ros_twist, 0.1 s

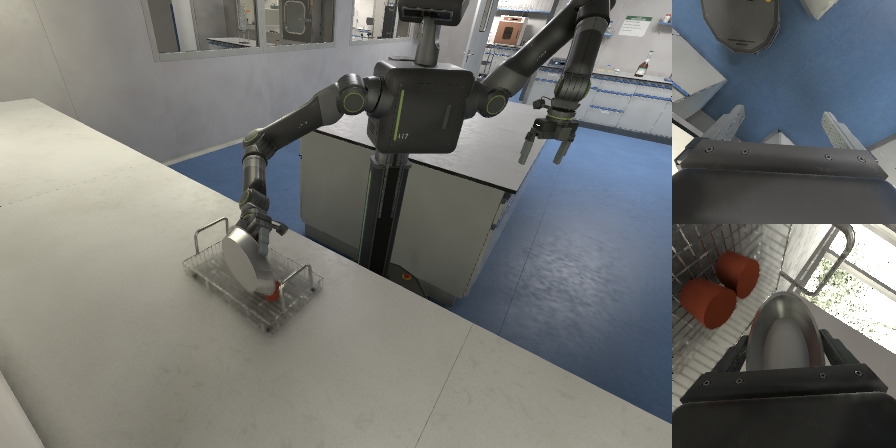R 530 -542 118, 98 0 -20, 17 56 81, 97. L 310 319 280, 0 0 -100, 0 100 0, 110. Camera 1136 -469 639, -81 16 -56, 16 99 6

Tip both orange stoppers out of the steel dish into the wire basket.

right_twist: {linear: {x: 0.000, y: 0.000, z: 0.000}, angular: {x: 0.00, y: 0.00, z: 0.00}}
right_gripper: {position: 0.080}
left_twist: {linear: {x: 0.000, y: 0.000, z: 0.000}, angular: {x: 0.00, y: 0.00, z: 0.00}}
left_gripper: {position: 0.110}
